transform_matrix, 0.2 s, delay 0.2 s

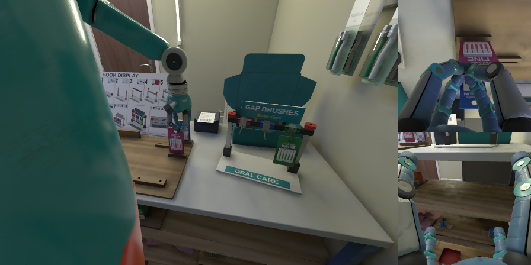R 301 -62 815, 48 88 5, 62 -30 -73, 126, tips 0 -73 123, 72 0 123, 0 72 123, -72 0 123. L 313 486 979, 0 0 -100, -100 -3 0, 0, tips 0 6 121, 7 0 122, 0 -6 123, -7 0 122. Base. Head 57 30. Camera 125 76 1226, 47 73 -50, 84 -54 0
right matrix: 0.621 0.619 0.480 0.301 -0.382 -0.295 0.876 -0.062 0.684 -0.728 0.053 0.815; gripper: 0.126; thumb: 0.000 -0.073 0.123; index: 0.072 0.000 0.123; middle: 0.000 0.072 0.123; ring: -0.072 0.000 0.123
left matrix: 0.033 -0.999 0.000 0.313 -0.999 -0.033 -0.004 0.486 0.004 0.000 -1.000 0.979; gripper: 0.000; thumb: 0.000 0.006 0.121; index: 0.007 0.000 0.122; middle: 0.000 -0.006 0.123; ring: -0.007 0.000 0.122
base: 0.000 0.000 0.000
head: 0.998 0.527

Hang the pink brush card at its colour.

left matrix: 0.032 -0.999 -0.002 0.313 -0.999 -0.032 -0.004 0.485 0.004 0.002 -1.000 1.000; thumb: 0.000 -0.017 0.103; index: -0.028 0.000 0.089; middle: 0.000 0.029 0.088; ring: 0.026 0.000 0.091
head: 0.996 0.527
